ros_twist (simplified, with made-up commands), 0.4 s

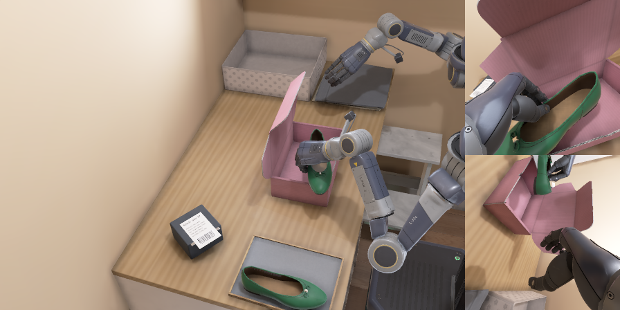R 480 -272 1021, 62 -17 -77, 26 97 -1, 67, tips 15 6 124, 21 88 126, 4 88 125, -13 89 122, -27 88 110. L 501 95 952, 13 -33 -93, -99 -4 -13, 0, tips 15 -41 125, 21 -54 127, 3 -52 124, -13 -51 121, -27 -49 109. Base. Camera 288 1150 2009, 30 -66 -69, -94 -33 -9

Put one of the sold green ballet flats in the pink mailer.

right_twist: {linear: {x: 0.000, y: 0.000, z: 0.000}, angular: {x: 0.00, y: 0.00, z: 0.00}}
right_gripper: {position: 0.067}
right_thumb: {thumb_x: 0.000, thumb_y: 0.000, thumb_z: 0.000}
right_index: {index_x: 0.000, index_y: 0.000, index_z: 0.000}
right_middle: {middle_x: 0.000, middle_y: 0.000, middle_z: 0.000}
right_ring: {ring_x: 0.000, ring_y: 0.000, ring_z: 0.000}
right_little: {little_x: 0.000, little_y: 0.000, little_z: 0.000}
left_twist: {linear: {x: 0.034, y: -0.218, z: -0.015}, angular: {x: 0.00, y: -0.01, z: -0.56}}
left_gripper: {position: 0.000}
left_thumb: {thumb_x: -0.003, thumb_y: 0.001, thumb_z: 0.001}
left_index: {index_x: -0.002, index_y: 0.002, index_z: -0.002}
left_middle: {middle_x: 0.000, middle_y: 0.000, middle_z: 0.000}
left_ring: {ring_x: 0.000, ring_y: -0.003, ring_z: 0.002}
left_little: {little_x: 0.000, little_y: 0.000, little_z: 0.000}
cmd_vel: {linear: {x: 0.000, y: 0.000}, angular: {z: 0.000}}
